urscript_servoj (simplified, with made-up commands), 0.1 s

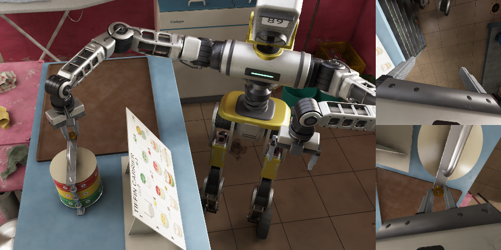R joints -47 111 37 64 -72 86 -68, 423 -579 209, 1 0 -100, 82 -58 0, 25. L joints 107 41 -87 113 -73 98 -107, 379 137 265, 0 0 -100, 0 100 0, 110. Torso joints 467. Base. Camera 1174 2 1189, -67 -16 -73, -26 96 3
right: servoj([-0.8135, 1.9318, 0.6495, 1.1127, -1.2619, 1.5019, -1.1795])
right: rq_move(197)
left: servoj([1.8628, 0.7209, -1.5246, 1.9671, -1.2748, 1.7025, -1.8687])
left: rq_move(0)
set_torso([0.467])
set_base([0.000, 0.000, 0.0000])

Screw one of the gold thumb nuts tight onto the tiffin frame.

right: servoj([-0.7854, 1.9449, 0.5970, 1.1156, -1.2381, 1.4855, -0.7025])
right: rq_move(254)
